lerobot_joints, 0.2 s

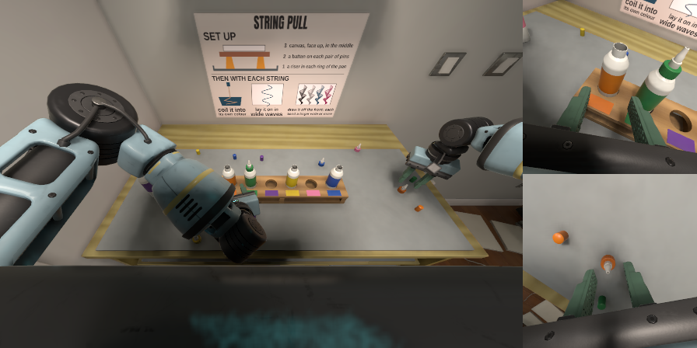R joints 108 64 -113 77 97 -71 -136, 491 -511 928, 0 1 -100, 55 84 1, 36. L joints 109 6 -128 124 -147 108 -35, 428 89 967, 85 25 -46, 28 -96 -1, 50. Torso joints 488. Base. Head 0 50. Camera 128 0 1407, 64 0 -77, 0 -100 0
{"right_j1.pos": 108.3, "right_j2.pos": 64.3, "right_j3.pos": -112.8, "right_j4.pos": 76.8, "right_j5.pos": 96.8, "right_j6.pos": -71.4, "right_j7.pos": -135.9, "right_grip.pos": 33, "left_j1.pos": 109.5, "left_j2.pos": 5.6, "left_j3.pos": -128.5, "left_j4.pos": 124.3, "left_j5.pos": -146.7, "left_j6.pos": 108.0, "left_j7.pos": -35.3, "left_grip.pos": 46, "t1.pos": 488.4, "forward.pos": 0.0, "left.pos": 0.0, "turn_left.pos": 0.0, "pan.pos": 0.0, "tilt.pos": 50.4}

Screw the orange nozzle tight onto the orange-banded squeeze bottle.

{"right_j1.pos": 105.8, "right_j2.pos": 63.3, "right_j3.pos": -113.2, "right_j4.pos": 74.9, "right_j5.pos": 97.2, "right_j6.pos": -69.0, "right_j7.pos": -136.9, "right_grip.pos": 33, "left_j1.pos": 111.6, "left_j2.pos": 5.6, "left_j3.pos": -131.5, "left_j4.pos": 121.7, "left_j5.pos": -146.7, "left_j6.pos": 102.7, "left_j7.pos": -34.7, "left_grip.pos": 46, "t1.pos": 489.1, "forward.pos": 0.3, "left.pos": -0.1, "turn_left.pos": 0.0, "pan.pos": 0.0, "tilt.pos": 50.4}
